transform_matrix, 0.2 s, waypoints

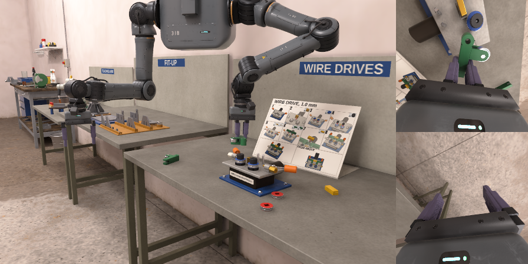R 407 -367 137, 4 1 -100, 65 -76 2, 94. L 228 246 149, 8 -1 -100, 34 -94 3, 20. Base. Camera 1463 452 442, -93 -29 -21, -29 96 -1
right matrix: 0.756 0.654 0.038 0.407 0.654 -0.756 0.010 -0.367 0.035 0.017 -0.999 0.137; gripper: 0.094
left matrix: 0.938 0.338 0.079 0.228 0.339 -0.941 -0.005 0.246 0.072 0.032 -0.997 0.149; gripper: 0.020
base: 0.000 0.000 0.000

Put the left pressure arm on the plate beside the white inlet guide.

right matrix: 0.756 0.654 0.038 0.407 0.654 -0.756 0.009 -0.367 0.034 0.018 -0.999 0.137
left matrix: 0.830 0.556 0.048 0.235 0.557 -0.831 0.003 0.260 0.042 0.024 -0.999 0.147; gripper: 0.000
